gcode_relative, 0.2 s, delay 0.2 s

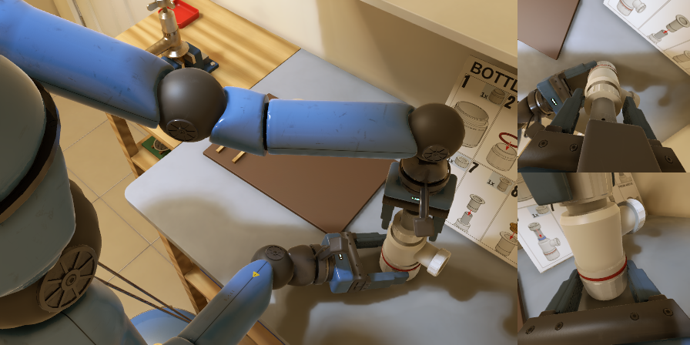R 528 -212 30, 87 -43 -25, -44 -90 0, 67. L 542 -220 141, 0 -1 -100, 56 -83 0, 65. Camera 135 -481 884, 30 54 -79, 81 -58 -9

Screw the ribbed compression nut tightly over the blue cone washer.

T1 G91 G1 X0.0 Y0.0 Z0.0 A0.0 B0.0 C0.0 S58.0
T2 G91 G1 X0.0 Y0.0 Z0.0 A0.0 B0.0 C0.0 S42.8
